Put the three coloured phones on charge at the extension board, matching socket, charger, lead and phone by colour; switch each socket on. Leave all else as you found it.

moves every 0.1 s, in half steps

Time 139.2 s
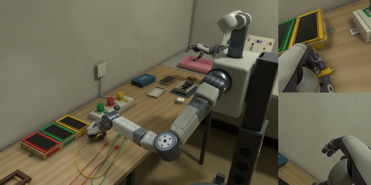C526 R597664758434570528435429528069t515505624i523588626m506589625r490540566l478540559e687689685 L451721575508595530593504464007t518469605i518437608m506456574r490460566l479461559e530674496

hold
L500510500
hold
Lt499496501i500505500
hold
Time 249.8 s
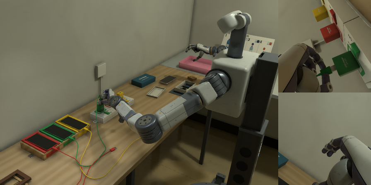C526 R596664758435570528435429528069t515505624i523588626m506589625r490540566l478540559e688689685 L447693628413529540460504409003t518466605i519440608m506455563r490457556l478458550e512665513

L500506500
Lt501493496i501507497
Lt501492495i501508496
Lt501491495i501510496
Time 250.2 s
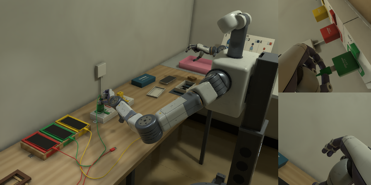C526 R596664758435570528435429528069t515505624i523588626m506589625r490540566l478540559e687689685 L447693628413529540460504409003t518466605i518440608m506455563r490457556l478458550e512665513

Lt502489494i502511495
Lt502487492i502512494
L499502498498504501500
L499500498498506501500
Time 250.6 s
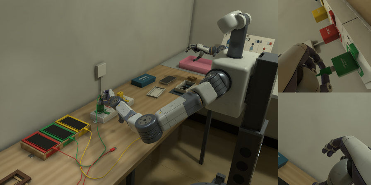C526 R596664758435570528435429528069t515505624i523588626m506589625r490540566l478540559e687689685 L447694628413529541458503409003t518466605i518441608m506455563r490457556l478458550e511665513

L499496498500508500500t502491495i501508497
L499498498500506500500t502495497i501504499
L499498498500504500500
hold
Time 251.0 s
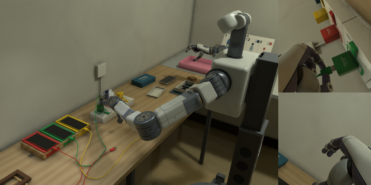C526 R596664758435570528435429528069t515505624i523588626m506589625r490540566l478540559e687689685 L447693627415529544455503411003t519466606i518440608m506455563r490457556l478458550e510661513

Lt500494496
hold
hold
L500504500500500497500t501492495i501508496
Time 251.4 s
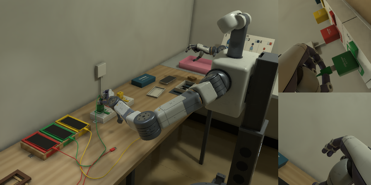C526 R596664758435570528435429528069t515505624i523588626m506589625r490540566l478540559e688689685 L447693627415529544455503411003t519466606i518440608m506455563r490457556l478458550e510661513

L500508500501500494500t501491495
L500510500t501490494i502510496
L500512500500498497500
L500516500500498497500t502487493i502512495
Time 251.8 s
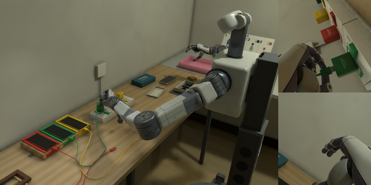C526 R597664758434570528435429528069t515505624i523588626m506589625r490540566l478540559e687689685 L447694628415530544456505411003t518466606i519441608m506455563r490457556l478458550e510661513

L499518498t502485492i502514493
Lt503484490i502516491
Lt503482489i501518489
Lt504480488i500521486
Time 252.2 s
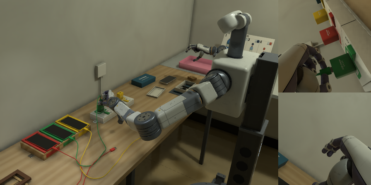C526 R597664758434570528435429528069t515505624i523588626m506589625r490540566l478540559e688689685 L447695628416531544456506410002t516465605i520440609m506455563r490457556l478458550e510662513

Lt505480487i502521486
hold
Lt506479486
L497510500t506477485i505522485
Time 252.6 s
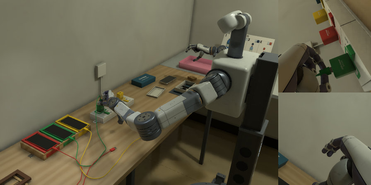C526 R597664758434570528435429528069t515505624i523588626m506589625r490540566l478540559e687689685 L447695628416531544456506410002t516465606i518441609m506455563r490457556l478458550e510662513

L497514500502496496500t506477484i505522484
L497518500502494496500
L497522500501494494500
L497526500
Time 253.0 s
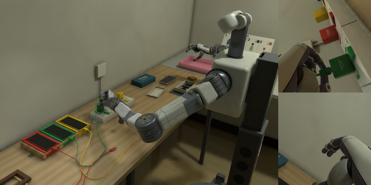C526 R597664758434570528436429528069t515505624i523588626m506589625r490540566l478540559e687689685 L447696628415532542459508409002t515465606i518441609m506455563r490457556l478458550e511664513

L497528500500498497500
L497530500500500497500
Lt505478486i505523483
hold
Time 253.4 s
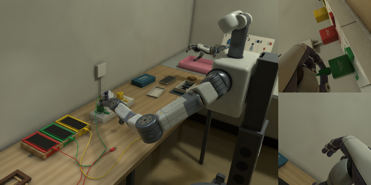C526 R597664758434570528436429528069t515505624i523588626m506589625r490540566l478540559e687689685 L447696628415532542459510409002t514465606i518441609m506455563r490457556l478458550e511665514

hold
L500528503497494500500
L498532501498488501500
L500538500498488501500
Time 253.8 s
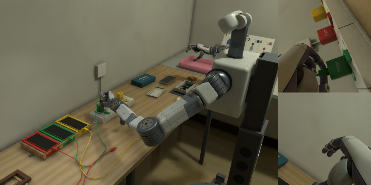C526 R597664758434570528436429528069t515505624i523588626m506589625r490540566l478540559e687689685 L447697628413531538463509408002t514465606i518441609m506455563r490457556l478458550e513669514

L499532498500492500500
L497534500
L497532500498498497500
hold
hold
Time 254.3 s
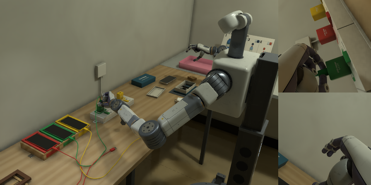C526 R597664758434570528436429528069t515505624i523588626m506589625r490540566l478540559e687689685 L447698628412530536465510407001t512465606i518441609m506455563r490457556l478458550e515674515

L499520498t506483490i504518488
L500510500499500498500t502494497i501507497
L500504500500500500500t500501500i500499500
L502500499t500503500i500497500
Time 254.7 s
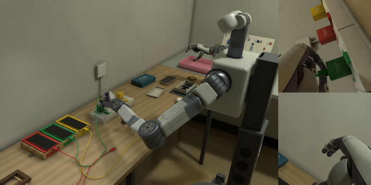C526 R596664758435570528435429528069t515505624i523588626m506589625r490540566l478540559e688689685 L447698628412531536465510407003t512466606i518440609m506455563r490457556l478458550e515674515

L505492496t500505500i500495500
L512484493t503507501i500494499m500501505r500502504l500502504
L524474489t504503500i499496499m500502507l500501503
L533468487t504501500i499499499m500501507r500502507l501502505
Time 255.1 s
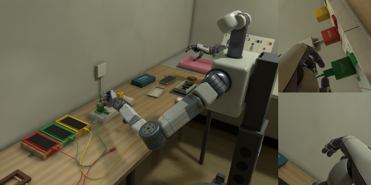C526 R596664758435570528435429528069t515505624i523588626m506589625r490540566l478540559e688689685 L450694626412531536465510407011t515472606i517434608m506457569r490459559l478460554e516673512

L532466489m500500506
L524474492t502500500i500501500r500500504l500500502
L514488495m500500503r500500502l500500502
Lr500500502
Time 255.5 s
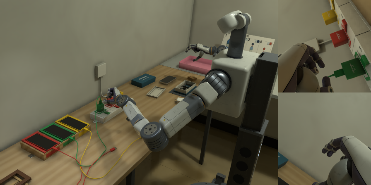C526 R596664758435570528435429528069t515505624i523588626m506589625r490540566l478540559e687689685 L455690625412531536465510407010t517471606i517435608m506457574r490460564l478461557e518672509

L500500500r500500502l500500502
Ll500500502
hold
L501496494500498497500
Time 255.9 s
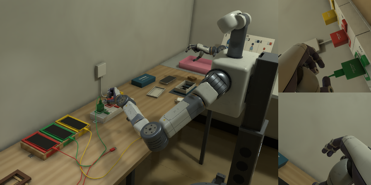C526 R596664758435570528435429528069t515505624i523588626m506589625r490540566l478540559e688689685 L454690625412531536465510407010t517471606i517435608m506457574r490460566l478461559e518672509

L502484486502496493500
L504478469505492484500
L505480454505488474500
L508488444506484465500
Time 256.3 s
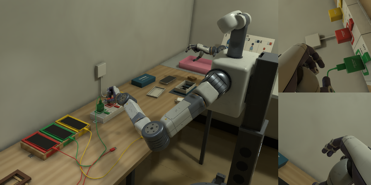C526 R596664758435570528435429528069t515505624i523588626m506589625r490540566l478540559e688689685 L455686618415541532473517405010t517471606i517435608m506457574r490460566l478461559e518668504

L509494438508482464500
L508502434507480462500
L508504431507482462500
L508506431507482462500
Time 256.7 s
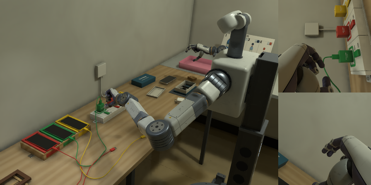C526 R596664758434570528435429528069t515505624i523588626m506589625r490540566l478540559e687689685 L457687604424561524491526404010t517471606i517435608m506457574r490460566l478461559e522661495

L507510430508482464500
L507512430508482464500
L507514427507480462500
L507514430507482462500
